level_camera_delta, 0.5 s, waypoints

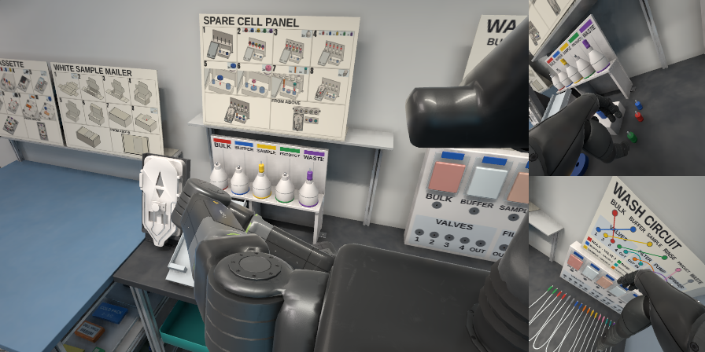R 547 222 508, 0 100 0, 32 1 95, 96, tips 15 -12 123, 21 106 124, 4 106 125, -13 107 122, -28 104 102. L 143 674 608, 7 95 30, 21 28 -94, 44, tips 15 -17 124, 24 -76 125, 6 -76 125, -10 -41 66, -21 -39 60. Base. Camera 1567, -1 53 85, 100 2 0

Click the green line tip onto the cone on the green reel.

R500500500500500500500 L501517502500500500494t500496500i500504500m500504500r500500500l500500500 B500500500
